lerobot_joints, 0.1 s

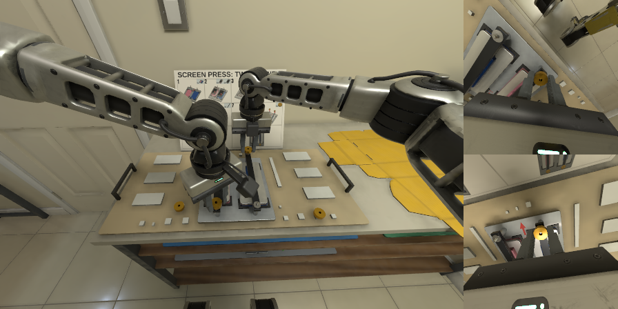R joints 94 17 -95 71 -85 87 -127, 525 -70 902, 0 0 -100, 2 -100 0, 25. L joints 114 18 -112 118 -75 68 125, 326 28 902, 0 0 -100, -55 84 0, 27. Torso joints 350. Base. Camera 124 -2 1231, 75 -2 -66, -3 -100 0
{"right_j1.pos": 94.1, "right_j2.pos": 17.1, "right_j3.pos": -95.3, "right_j4.pos": 71.4, "right_j5.pos": -84.9, "right_j6.pos": 87.5, "right_j7.pos": -126.9, "right_grip.pos": 23, "left_j1.pos": 113.9, "left_j2.pos": 18.4, "left_j3.pos": -111.7, "left_j4.pos": 117.8, "left_j5.pos": -75.1, "left_j6.pos": 67.9, "left_j7.pos": 125.4, "left_grip.pos": 24, "t1.pos": 350.2, "forward.pos": 0.0, "left.pos": 0.0, "turn_left.pos": 0.0}

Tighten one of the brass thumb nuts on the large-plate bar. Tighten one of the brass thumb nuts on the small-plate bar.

{"right_j1.pos": 94.4, "right_j2.pos": 17.1, "right_j3.pos": -95.9, "right_j4.pos": 71.6, "right_j5.pos": -84.9, "right_j6.pos": 86.9, "right_j7.pos": -96.3, "right_grip.pos": 19, "left_j1.pos": 111.6, "left_j2.pos": 19.3, "left_j3.pos": -109.2, "left_j4.pos": 118.0, "left_j5.pos": -76.9, "left_j6.pos": 70.4, "left_j7.pos": 95.6, "left_grip.pos": 20, "t1.pos": 350.3, "forward.pos": -0.1, "left.pos": 0.0, "turn_left.pos": 0.0}
